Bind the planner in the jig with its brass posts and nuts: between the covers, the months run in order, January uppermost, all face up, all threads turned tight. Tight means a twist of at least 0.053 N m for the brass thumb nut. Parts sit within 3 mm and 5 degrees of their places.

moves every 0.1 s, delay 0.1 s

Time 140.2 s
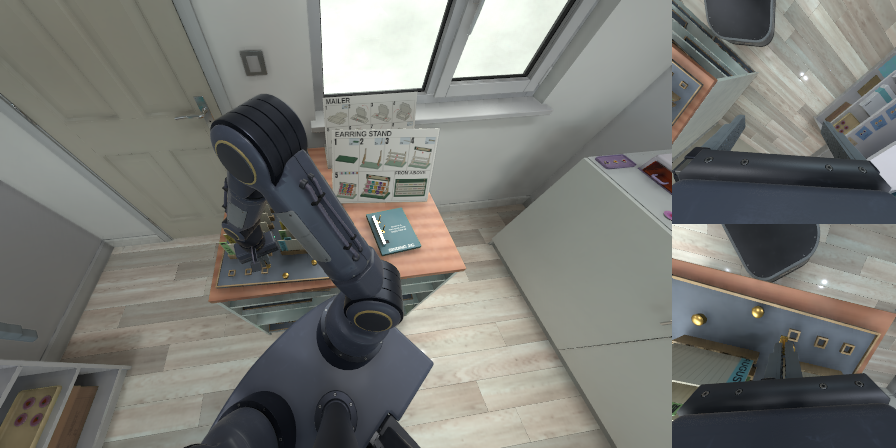C555 R446670327500600500410500457003e481543310 L351616253500600500431500428110e412537208 E454556

R554495514500498500500
R555495513500498500500
R554495513500498499500
R553495513501498499500
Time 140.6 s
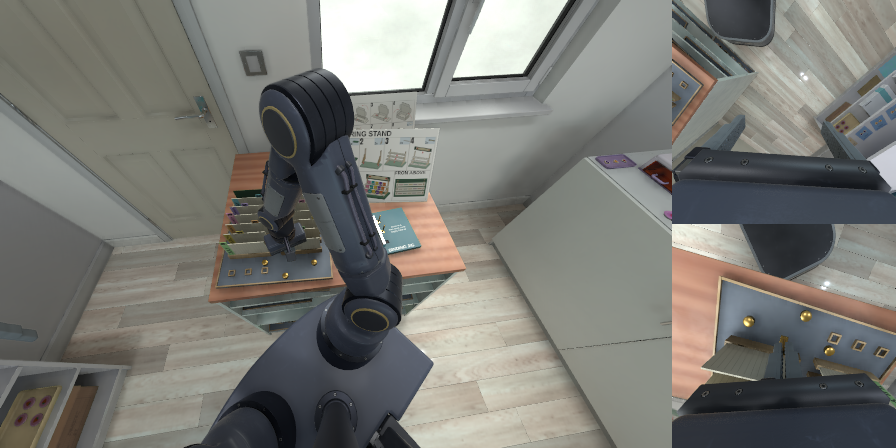C555 R465668332499600500411499454003e496538315 L350616253500600500431500428110e412537208 E454556

R554495514501498500500
R554495513500498500500
R554495513500498499500
R553495513500498499500
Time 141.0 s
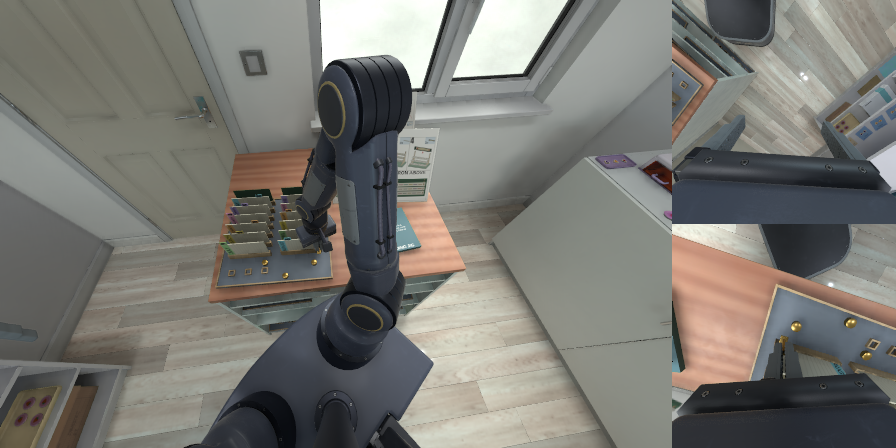C555 R490666338499600500413499451003e513535317 L350616253500600500431500428110e412537208 E454556

R553495513500498500500
R554495514500498500500
R552495513500497499500
R553495514
